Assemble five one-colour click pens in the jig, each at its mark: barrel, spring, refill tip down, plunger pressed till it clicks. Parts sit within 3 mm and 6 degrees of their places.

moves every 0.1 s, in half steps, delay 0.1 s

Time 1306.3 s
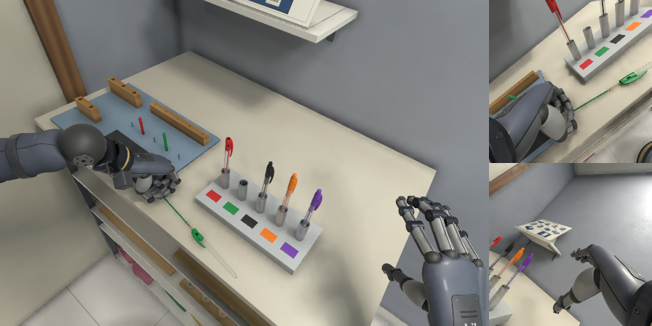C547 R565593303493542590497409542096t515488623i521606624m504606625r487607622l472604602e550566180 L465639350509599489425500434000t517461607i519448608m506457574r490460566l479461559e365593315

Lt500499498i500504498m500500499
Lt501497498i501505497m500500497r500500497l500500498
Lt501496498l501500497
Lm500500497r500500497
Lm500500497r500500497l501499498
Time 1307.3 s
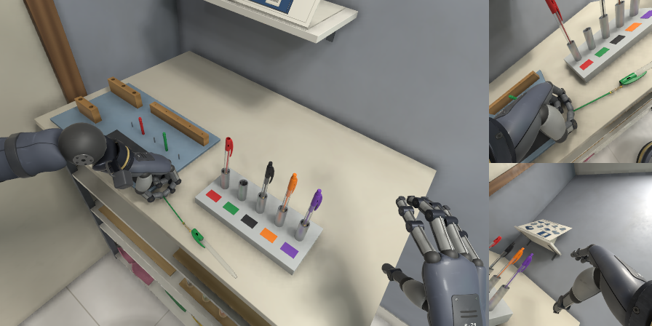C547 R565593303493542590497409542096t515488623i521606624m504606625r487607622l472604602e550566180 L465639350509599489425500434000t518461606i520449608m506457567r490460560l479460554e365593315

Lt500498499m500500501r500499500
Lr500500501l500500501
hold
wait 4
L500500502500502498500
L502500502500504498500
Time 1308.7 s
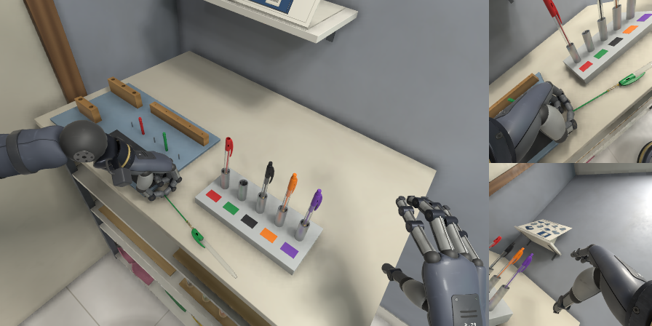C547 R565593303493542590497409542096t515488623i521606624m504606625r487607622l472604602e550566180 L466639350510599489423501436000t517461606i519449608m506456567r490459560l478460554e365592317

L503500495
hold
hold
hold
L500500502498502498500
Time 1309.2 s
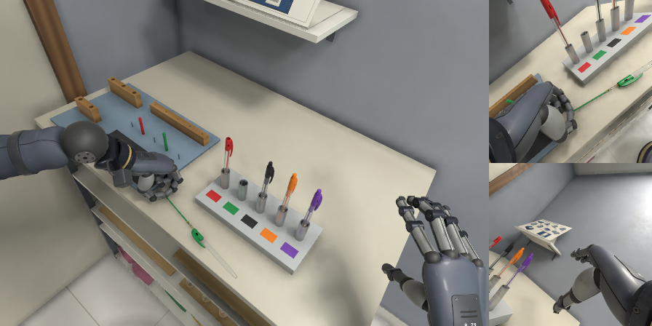C547 R565593303493542590497409542096t515488623i521606624m504606625r487607622l472604602e550566180 L466638350510599489423501437000t517461606i519449608m506456567r490459560l478460554e365593316

L500502502
L498502502498500498500
L500502500498500498500
L500502500
hold
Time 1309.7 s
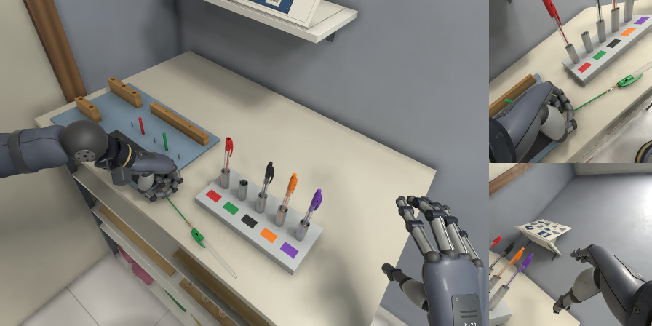C547 R565593303493542590497409542096t515488623i521606624m504606625r487607622l472604602e550566180 L466639350511598487422501437000t517461606i519449608m506456567r490459560l478460554e365592317

L502500498
L503500495
L503500495
L504500497
L502500498
hold
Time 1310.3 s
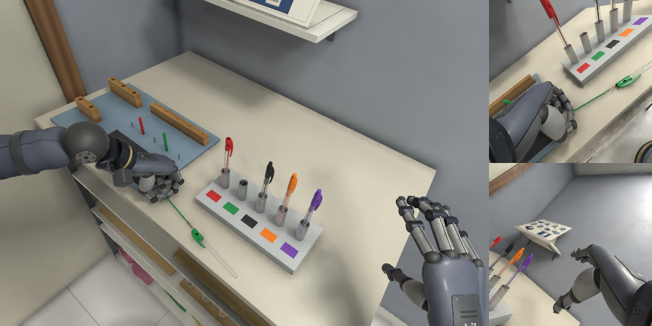C547 R565593303493542590497409542096t515488623i521606624m504606625r487607622l472604602e550566180 L467639349511598487422501437000t517461606i519449608m506456567r490459560l478460554e366593316

hold
L500500500
L502500498
L504500497
L503500495
L503500495
L503500495
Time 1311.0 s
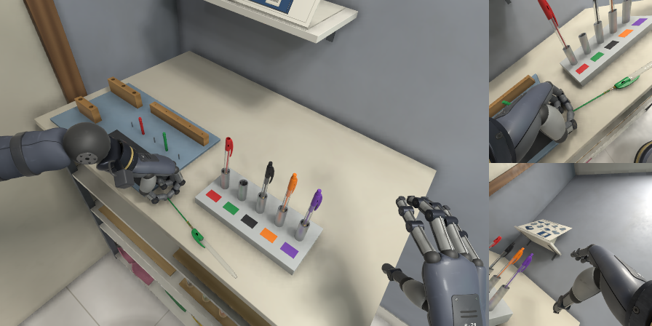C547 R565593303493542590497409542096t515488623i521606624m504606625r487607622l472604602e550566180 L468639349511598487422501437000t517461606i519449608m506456567r490459560l478460554e366593316

hold
hold
L500500500
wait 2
L500500500500500498500
L498498500
hold
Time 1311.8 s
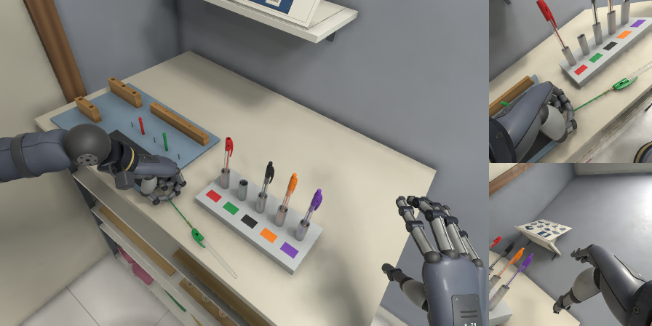C547 R565593303493542590497409542096t515488623i521606624m504606625r487607622l472604602e550566180 L468639348512598487422501437000t517461606i519449608m506456567r490459560l478460554e366593316

L498498500
L496500501498500498500
hold
L496500503
hold
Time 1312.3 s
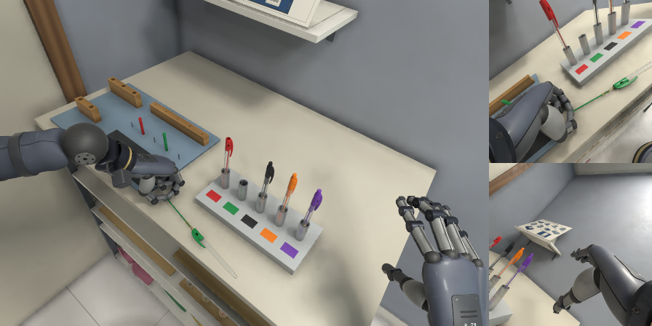C547 R565593303493542590497409542096t515488623i521606624m504606625r487607622l472604602e550566180 L467639348513598486422501437000t517461606i519449608m506456567r490459560l478460554e365593316

hold
hold
hold
L500498498500498500500
L498498498498498498500
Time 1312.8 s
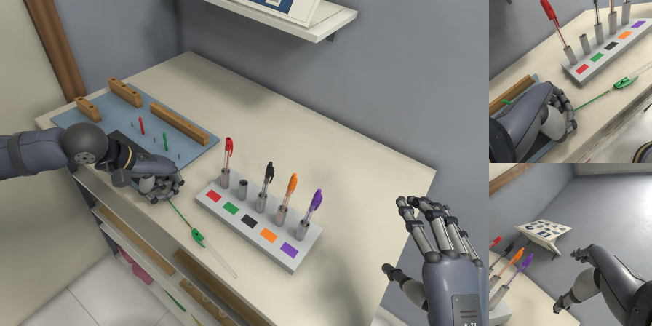C547 R565593303493542590497409542096t515488623i521606624m504606625r487607622l472604602e550566180 L467639348513598486422501437000t517461606i519449608m506456567r490459560l478460554e365593316

L498500498498498498500
L498500498498498498500
L498500498498498498500
L498500498
L500500498500498500500
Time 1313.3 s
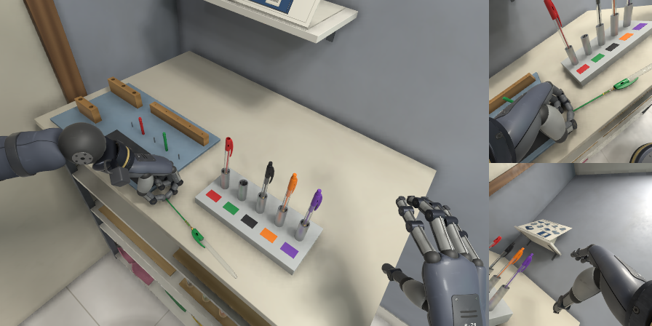C547 R565593303493542590497409542096t515488623i521606624m504606625r487607622l472604602e550566180 L467639348515598484424501436000t517461606i519449608m506456567r490459560l478460554e364593315

hold
hold
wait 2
L502500498500500498500
L503500495
L503500495
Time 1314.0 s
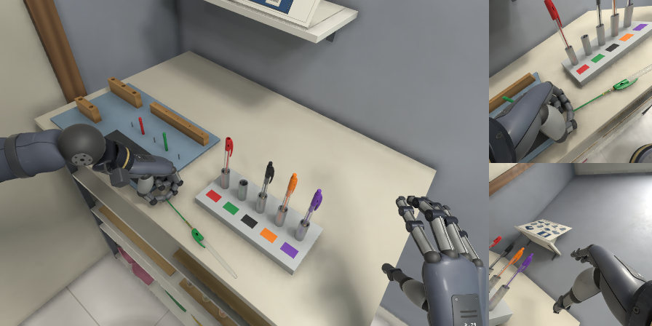C547 R565593303493542590497409542096t515488623i521606624m504606625r487607622l472604602e550566180 L467639347515597484424501435000t517461606i519449608m506456567r490459560l478460554e364593314

L505500495
L505500495
L507498493
L507498491
L509500491
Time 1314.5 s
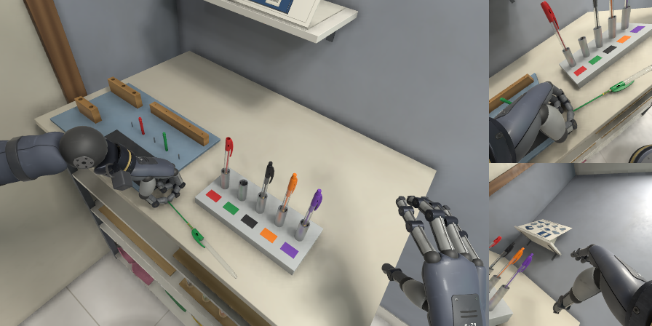C547 R565593303493542590497409542096t515488623i521606624m504606625r487607622l472604602e550566180 L469638346516597484424502435000t517461606i519449608m506456567r490459560l478460554e366594314

L510500488
L512500488502500498500
L512500486
L510500486502500498500
L510500488
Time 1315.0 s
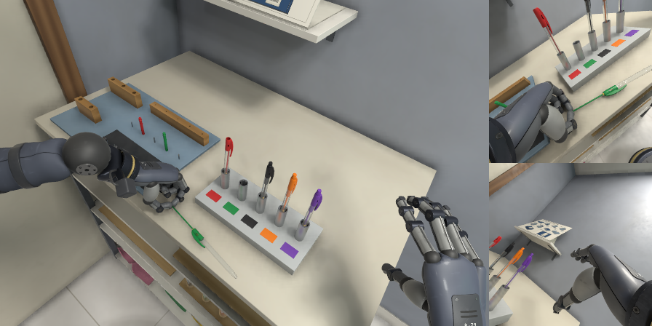C547 R565593303493542590497409542096t515488623i521606624m504606625r487607622l472604602e550566180 L472639343517597485424503435000t517461606i519449608m506456567r490459560l478460554e367596312

L511500490502500498500
L509500493
hold
L502500498
hold
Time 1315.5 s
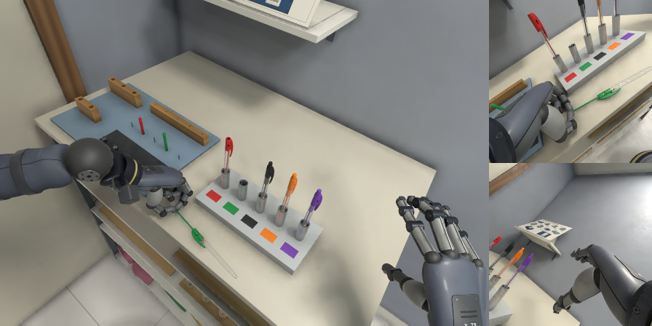C547 R565593303493542590497409542096t515488623i521606624m504606625r487607622l472604602e550566180 L474639341518597486424504435000t517461606i519449608m506456567r490459560l478460554e369597310

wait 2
L502500498502500500500
L503500495504500497500
L507500491
L508500489
L512500486
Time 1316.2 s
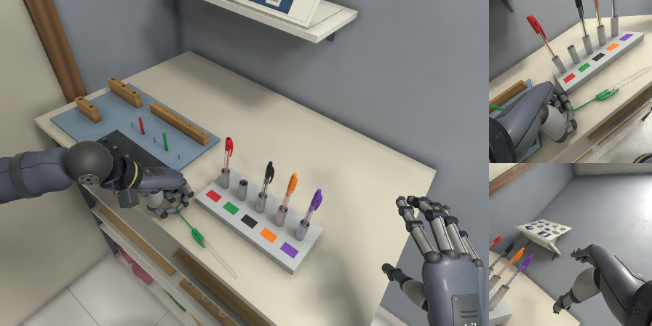C547 R565593303493542590497409542096t515488623i521606624m504606625r487607622l472604602e550566180 L475639339519597487424506435000t517461606i519449608m506456567r490459560l478460554e370598308

L516500484
L518500483
L516500484
L516500484
L516498484
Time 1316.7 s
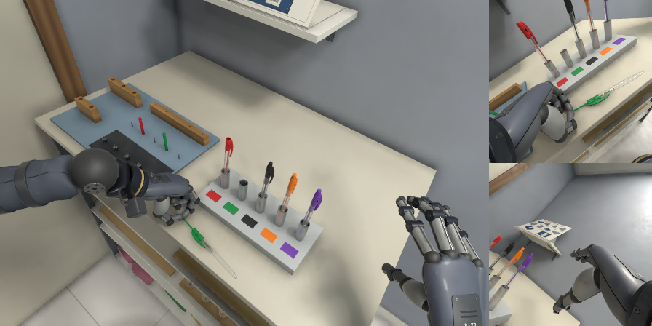C547 R565593303493542590497409542096t515488623i521606624m504606625r487607622l472604602e550566180 L478639336519597487424506435000t517461606i519449608m506456567r490459560l478460554e373600306

L516500484
L514500486
L512500488
L510500488
L507500493
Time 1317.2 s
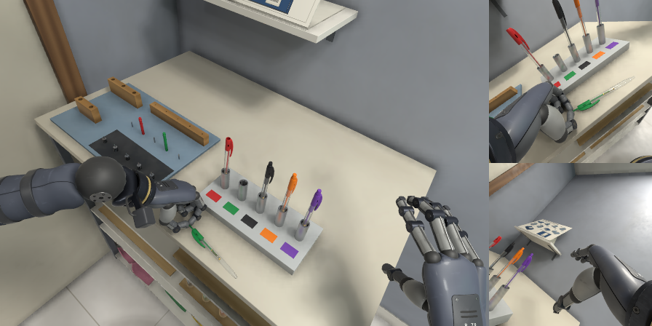C547 R565593303493542590497409542096t515488623i521606624m504606625r487607622l472604602e550566180 L482639332519597487424506435000t517461606i519449608m506456567r490459560l478460554e376602304

L503500495
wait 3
L500500500
hold
L500502500
hold
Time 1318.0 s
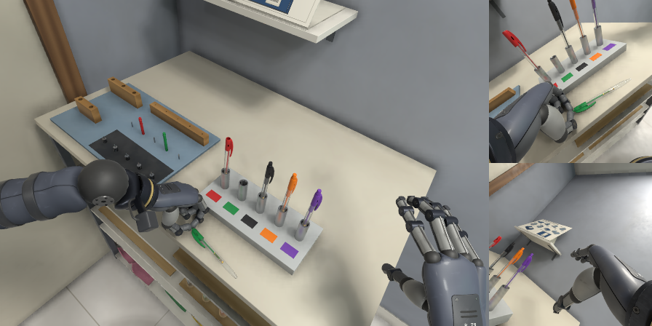C547 R565593303493542590497409542096t515488623i521606624m504606625r487607622l472604602e550566180 L484639330519597487424506435000t517461606i519449608m506456567r490459560l478460554e377602303

L500502498
hold
hold
hold
hold
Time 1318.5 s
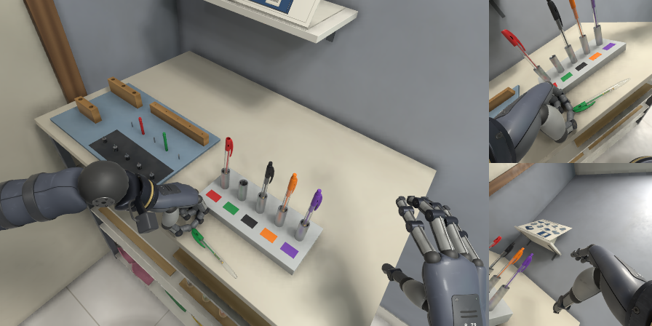C547 R565593303493542590497409542096t515488623i521606624m504606625r487607622l472604602e550566180 L484639330519597487424506435000t517461606i519449608m506456567r490459560l478460554e377602302

hold
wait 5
Lt500498499i501503498m500500501r499500501
Ll501500501
Lr500500501
Li500502498m500500501
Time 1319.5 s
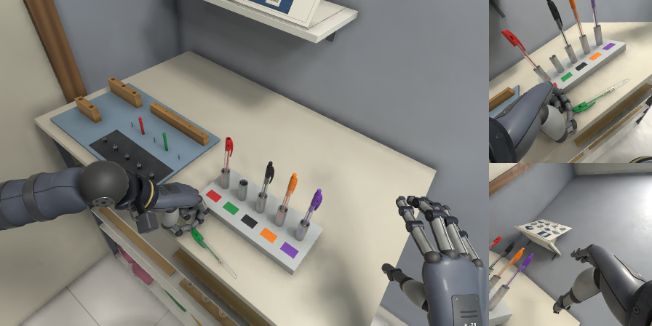C547 R565593303493542590497409542096t515488623i521606624m504606625r487607622l472604602e550566180 L484639330519597487424506435000t517461606i519449608m506456568r490459560l479460555e377602302

Lt500499499r500500501
Lt500499500i500501500
Lt500501500i501500500m500500499r500500499
Lt500502500i500499500r500500499
Lt500503500i500497500
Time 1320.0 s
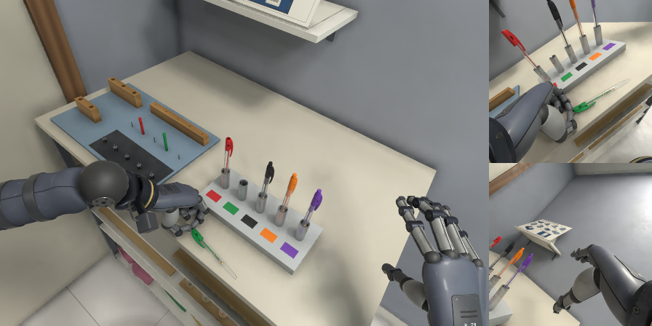C547 R565593303493542590497409542096t515488623i521606624m504606625r487607622l472604602e550566180 L484639330519597487424506435000t517462606i519448608m507456569r490459561l479460555e377602302

Lt500504500i499492500m500500503r500500502l500500502
Lt500502500m500500504
Li499496500m500500505r500500502
Lr500500502l500500502
Lr500500502
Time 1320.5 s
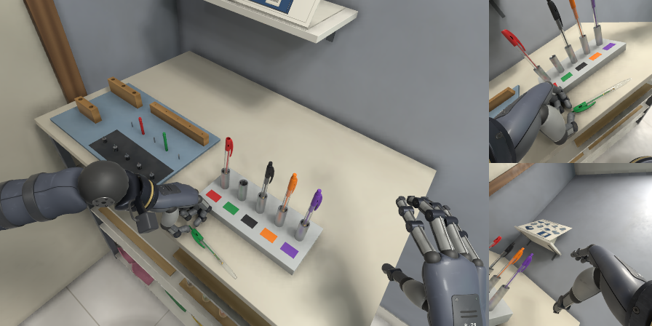C547 R565593303493542590497409542096t515488623i521606624m504606625r487607622l472604602e550566180 L484639330519597487424506435001t517465606i519441608m507457572r490459563l479460557e377602302

Lr500500502
Lm500500501l500501501
Lr500501501
Lt500501500i500499500
L500492500
L500480498
L510478488501498504500t500504501i499496500
L528486472503496508500
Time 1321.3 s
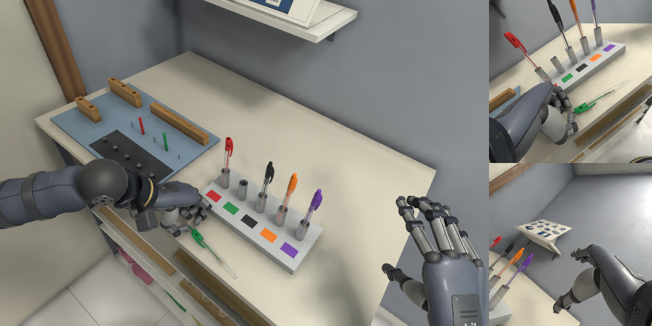C547 R565593303493542590497409542096t515488623i521606624m504606625r487607622l472604602e550566180 L484637330519597487424506435003t517466606i518440608m507457574r490460566l478461559e378602303

L544494457504494512500t500503500e559516477
L551498448504494514500e568514482
L544500455504494512500e559506499
L530506467503496510500e539500517
L516512484e521498517
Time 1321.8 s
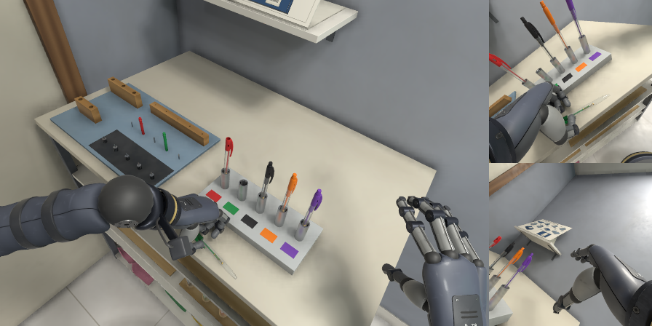C547 R565593303493542590497409542096t515488623i521606624m504606625r487607622l472604602e550566180 L493635320510599491427501432008t517470607i518436608m507457574r490460566l478461559e392605299

L505518493e505500505
L502516498e498500500
L500508500500500500500
hold
Lt500499500i500501500
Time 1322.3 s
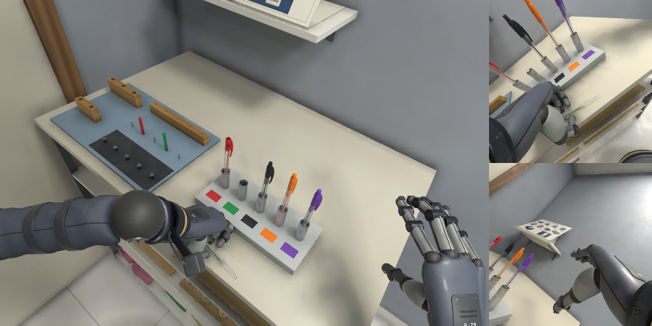C547 R565593303493542590497409542096t515488623i521606624m504606625r487607622l472604602e550566180 L496639317508599492428500431008t517470607i518436608m507457574r490460566l478461559e394605301

Lt501495500i501506500
hold
Li501506500
Li501506500
Li500506500
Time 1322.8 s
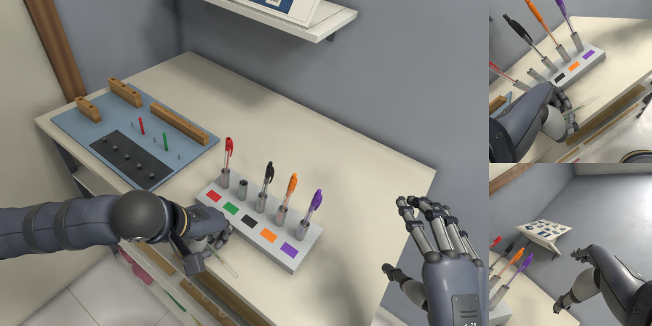C547 R565593303493542590497409542096t515488623i521606624m504606625r487607622l472604602e550566180 L496639318508599492428500431000t518465607i519443608m507457574r490460566l478461559e394605301

Lt500503499i500501499
Lt500499498i501502497m500500499r500500499l501500499
Lt500497498i501503497m500500497r500500497l501500497
Li501504499
Li500503499m500500497r500500497l500500497
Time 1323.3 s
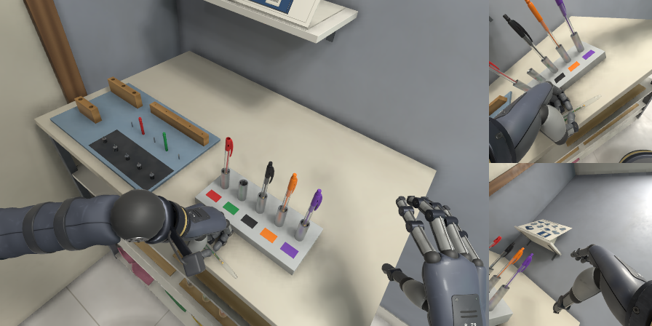C547 R565593303493542590497409542096t515488623i521606624m504606625r487607622l472604602e550566180 L496639318508599492428500431000t518466605i519446607m507457573r490460565l479461558e394605301

Lt500497499m500500497r500500497
Lm500500497r500500497l500499498
Lm500500497r500500497l501499498
hold
L500498500m500500497r500499498l500499498
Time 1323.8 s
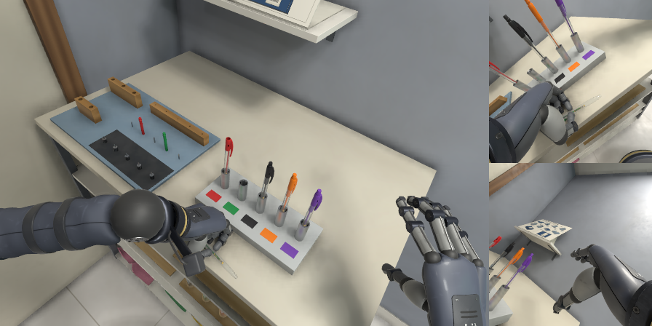C547 R565593303493542590497409542096t515488623i521606624m504606625r487607622l472604602e550566180 L496639317508599492428500431000t518465606i519446607m507456568r490460559l479460554e394605301

L500496500
L500492500
L500490500m500499499r499498499
L500490500
hold
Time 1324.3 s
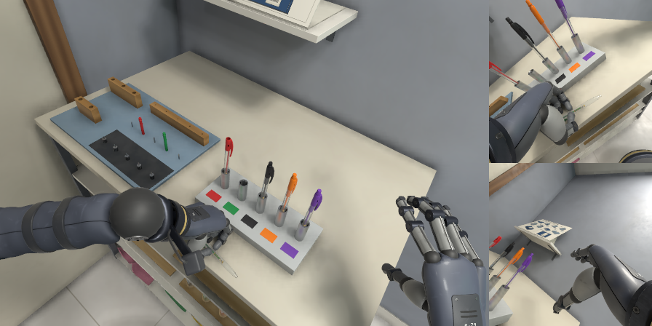C547 R565593303493542590497409542096t515488623i521606624m504606625r487607622l472604602e550566180 L495637317508599492428500431000t518465606i519446607m507456565r490459558l479459552e394605301

hold
hold
L495496505503500504500
L488492512507500505500
L482488517509502509500
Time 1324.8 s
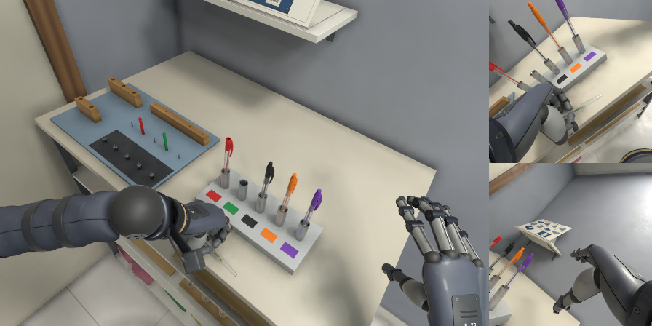C547 R565593303493542590497409542096t515488623i521606624m504606625r487607622l472604602e550566180 L495636318506600493428500431000t518465606i519446607m507456565r490458557l478459552e395605302

L481488519510502511500
L479488521512500512500
L477488522512500512500
L477490520512502512500
L477490520512502510500
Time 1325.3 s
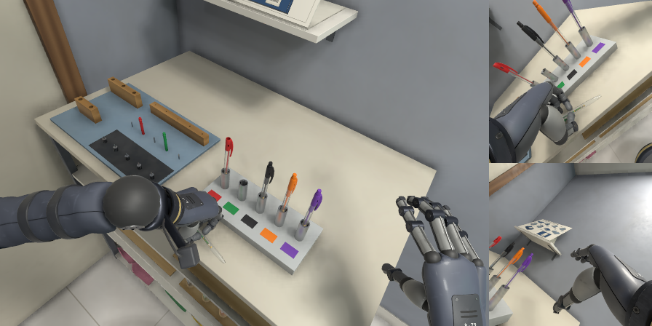C547 R565593303493542590497409542096t515488623i521606624m504606625r487607622l472604602e550566180 L489633324496600504427500432000t518465606i519446607m507456565r490458557l478459552e394604305

L479492519512500510500
L482494517509498509500
L491496507507500507500
L498496500505500507500
L502496498505500505500
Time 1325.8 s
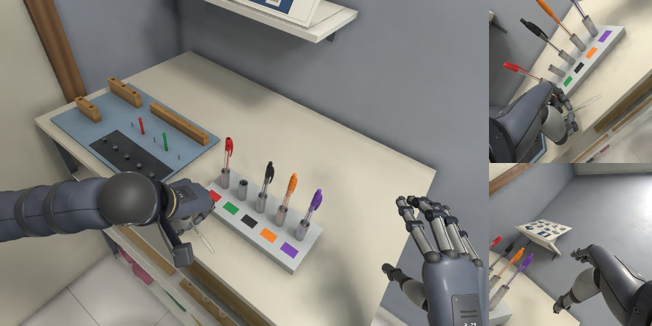C547 R565593303493542590497409542096t515488623i521606624m504606625r487607622l472604602e550566180 L484631328488599512427500432000t518465606i519446607m507456565r490458557l478459552e393603307

L502496498505500505500
L502496500505500505500
L502494500505500505500
L502494498505500505500
L502496498505500503500
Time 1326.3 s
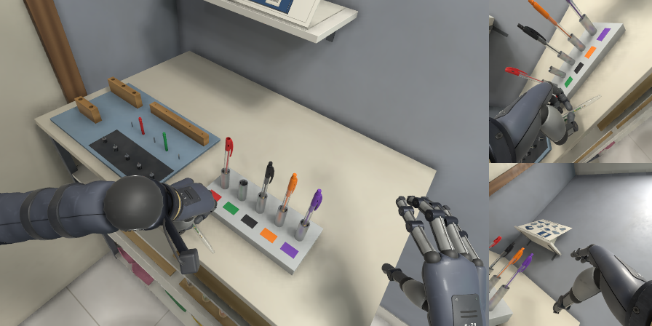C547 R565593303493542590497409542096t515488623i521606624m504606625r487607622l472604602e550566180 L485630328483597517427499432000t518465606i519446607m507456565r490458557l478459552e396603308

L502496498505500503500
L500496498505500505500
L502496498505500505500
L502496498505500505500
L502496498505500505500
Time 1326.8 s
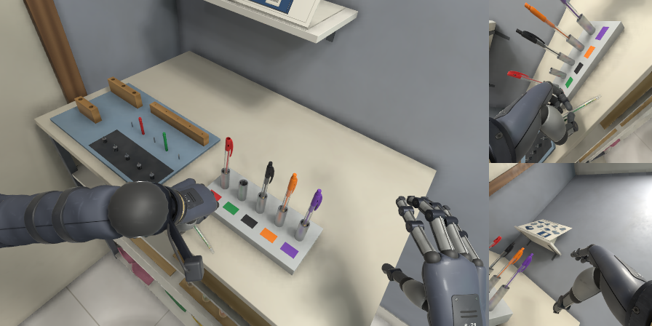C547 R565593303493542590497409542096t515488623i521606624m504606625r487607622l472604602e550566180 L485629327479595521427499432000t518465606i519446607m507456565r490458557l478459552e399603307

L502496498507500505500
L502496498507500505500
L502496498505500505500
L502496498505500505500
L502496498505500505500
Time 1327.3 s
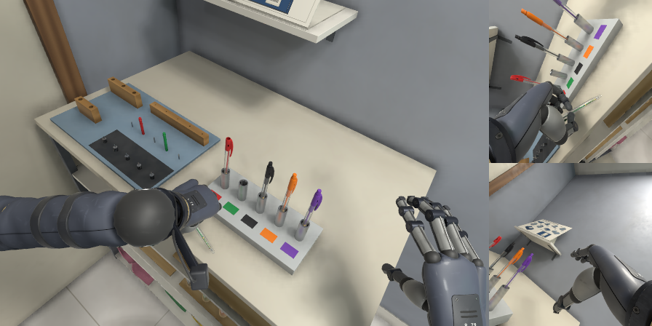C547 R565593303493542590497409542096t515488623i521606624m504606625r487607622l472604602e550566180 L485628327475593526427499432000t518465606i519446607m507456565r490458557l478459552e402603307

L502496500505500503500
L502496500505500503500
L502496498505500505500
L502496498505500505500
L502496498505500505500
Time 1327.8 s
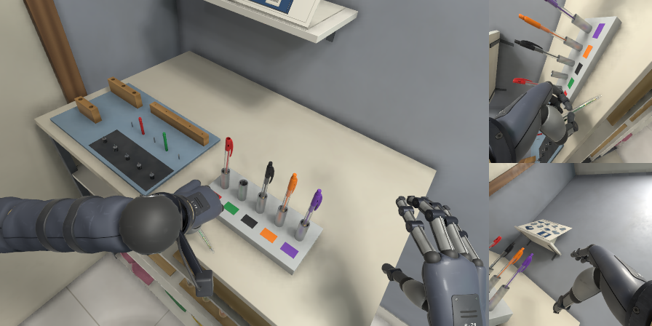C547 R565593303493542590497409542096t515488623i521606624m504606625r487607622l472604602e550566180 L486626327471591530427499432000t518465606i519446607m507456565r490458557l478459552e405603307

L502496498505500505500
L502496498505500505500
L504496497505500505500
L504496497505500505500
L502498498505500505500e509496507
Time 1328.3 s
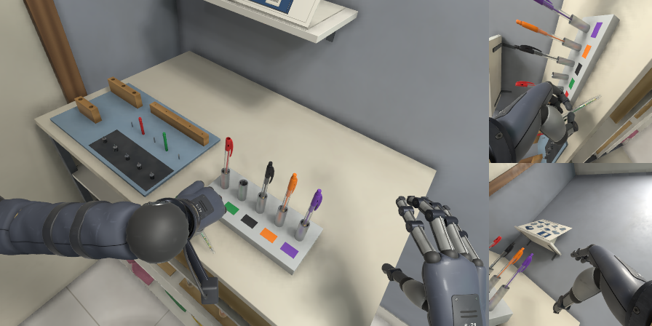C547 R565593303493542590497409542096t515488623i521606624m504606625r487607622l472604602e550566180 L486625326466588534427499431000t518465606i519446607m507456565r490458557l478459552e408603307

L502498498505500503500
L502496498505500503500
hold
hold
hold
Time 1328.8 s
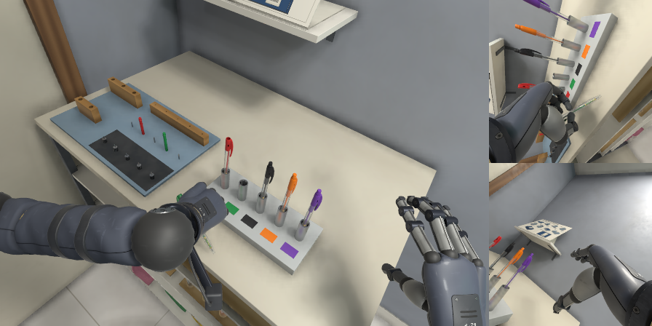C547 R565593303493542590497409542096t515488623i521606624m504606625r487607622l472604602e550566180 L486625326464586537427499431000t518465606i519446607m507456565r490458557l478459552e410602308

L502498500502504502500
L502494502505510503500
L507488503507518503500
L508484503508524503500
L509482505511526504500
L509482505511528504500
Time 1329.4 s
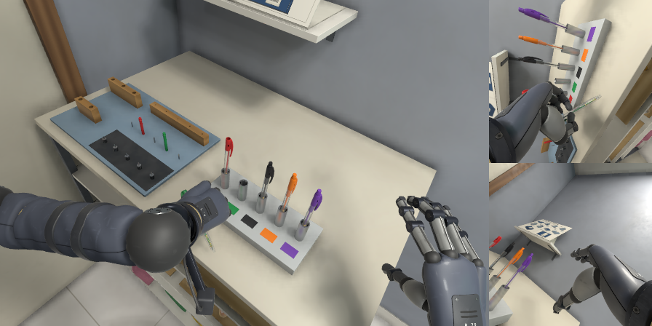C547 R565593303493542590497409542096t515488623i521606624m504606625r487607622l472604602e550566180 L488622327467583545419500441000t518465606i519446607m507456565r490458557l478459552e409601311

L511482504511528504500
L509482505511528506500
L509482505511528506500
L509482507509528505500
L509480505509528505500
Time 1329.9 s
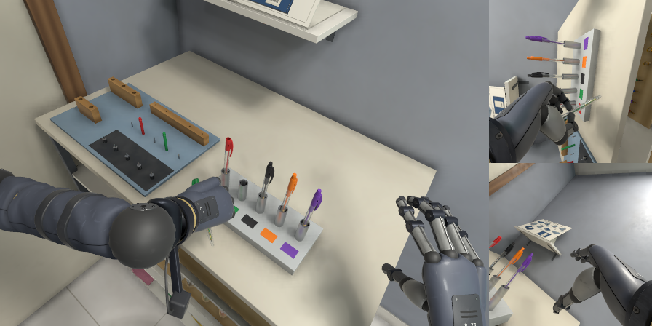C547 R565593303493542590497409542096t515488623i521606624m504606625r487607622l472604602e550566180 L491617329478575562406501466000t518465606i519446607m507456565r490458557l478459552e406598319

L509480505511528504500e491482536
L509480505513528504500
L507480505513526504500
L505482503514524500500
L502484502518524497500
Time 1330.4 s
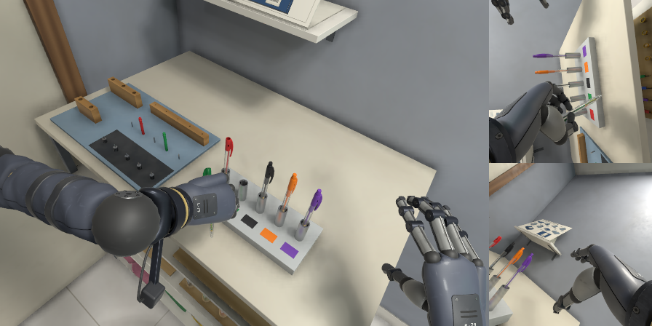C547 R565593303493542590497409542096t515488623i521606624m504606625r487607622l472604602e550566180 L494612330491568573401499488000t518465606i519446607m507456565r490458557l478459552e404594326

L502484500519524495500
L502484502519522495500
L502484502519522495500
L502484502519522495500
L500486502519524495500
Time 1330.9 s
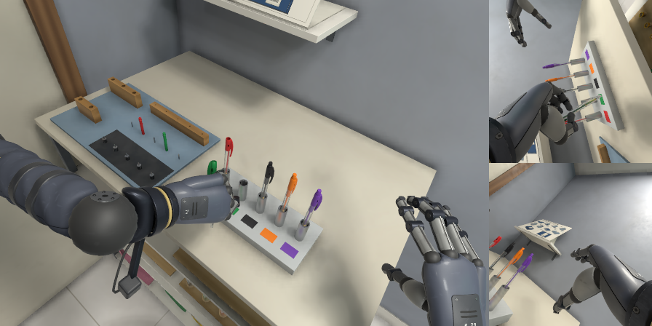C547 R565593303493542590497409542096t515488623i521606624m504606625r487607622l472604602e550566180 L496606331512552584401503512000t518465606i519446607m507456565r490458557l478459552e397590333

L500484502519524495500
L502484502519522495500
L502484502519522495500
L500484502519522495500e476474526
L501484504519522495500
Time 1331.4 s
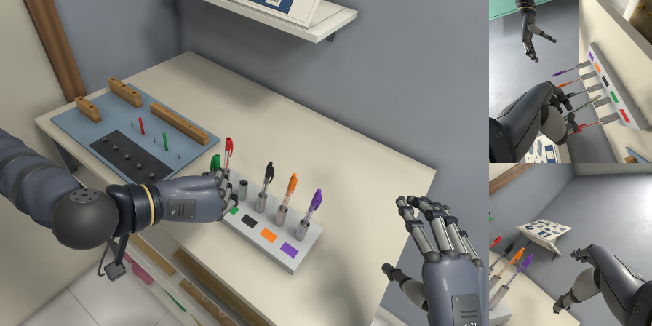C547 R565593303493542590497409542096t515488623i521606624m504606625r487607622l472604602e550566180 L497601332532535588406503533000t518465606i519446607m507456565r490458557l478459552e390584339

L503488506519524495500
L503490506519524495500
L503492508519522495500
L505492509518520495500
L517492522512512496500
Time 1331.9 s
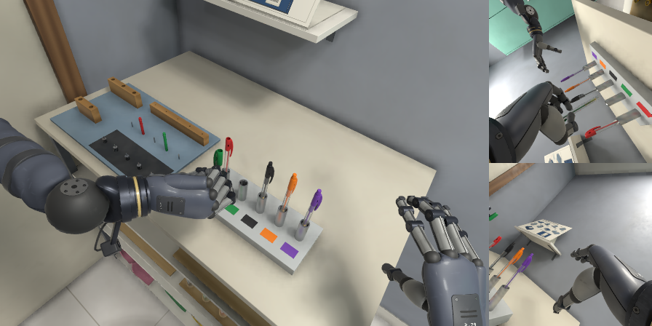C547 R565593303493542590497409542096t515488623i521606624m504606625r487607622l472604602e550566180 L498598333550519585414500551000t518465606i519446607m507456565r490458557l478459552e384579343

L527494534506506499500
L534500541
L535504543e522488515
L530506538e522490511
L522506529
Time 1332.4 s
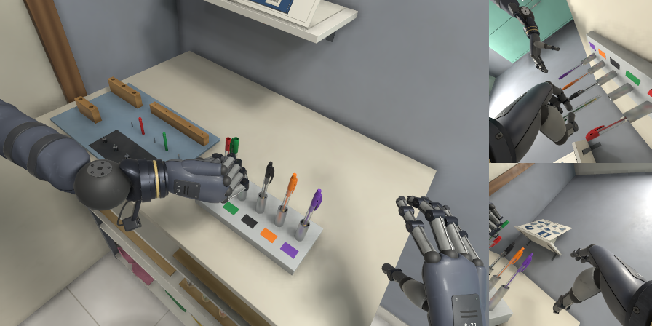C547 R565593303493542590497409542096t515488623i521606624m504606625r487607622l472604602e550566180 L506597341555514582417498556000t518465606i519446607m507456565r490458557l478459552e387575347

L511502517
L503500506
hold
hold
L503502504
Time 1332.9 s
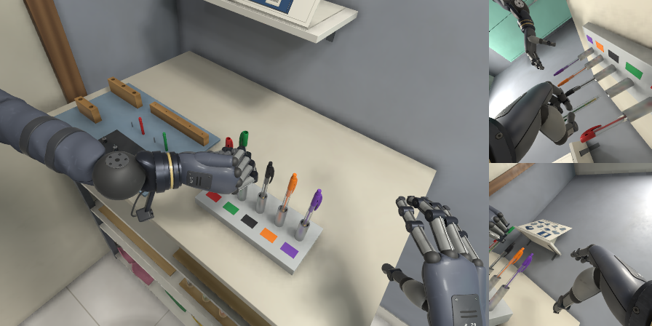C547 R565593303493542590497409542096t515488623i521606624m504606625r487607622l472604602e550566180 L509598345555514582417498556000t518465606i519446607m507456565r490458557l478459552e389575348

L507504509
L510506511
L510506511502498500500
hold
hold
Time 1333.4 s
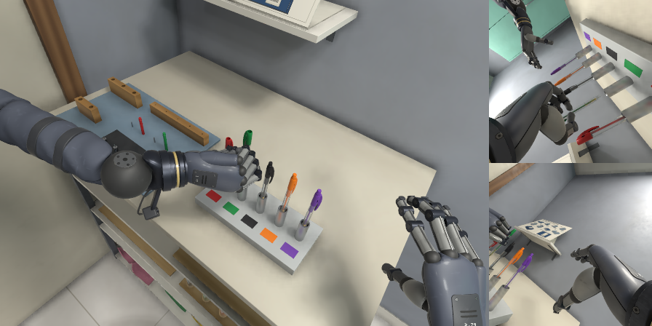C547 R565593303493542590497409542096t515488623i521606624m504606625r487607622l472604602e550566180 L511599348555513583417497555000t518465606i519446607m507456565r490458557l478459552e390575347

hold
L498514502
L499528504498500500500
L500538502
L500540500
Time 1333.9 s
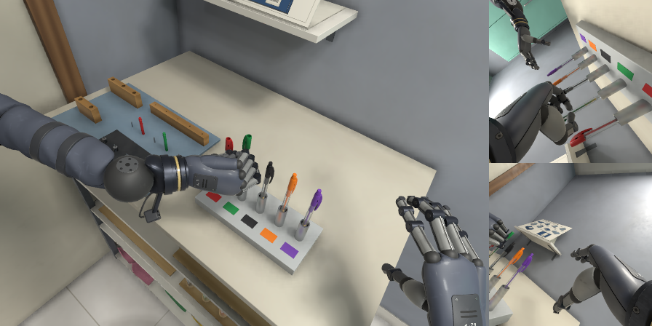C547 R565593303493542590497409542096t515488623i521606624m504606625r487607622l472604602e550566180 L511604348554514583417498555000t518465606i519446607m507456565r490458557l478459552e390578345

L500536498
L498528500
L498522500498502498500
L498516500i500502500e499504496
L498510500500500498500t500499500i500501500e502502500
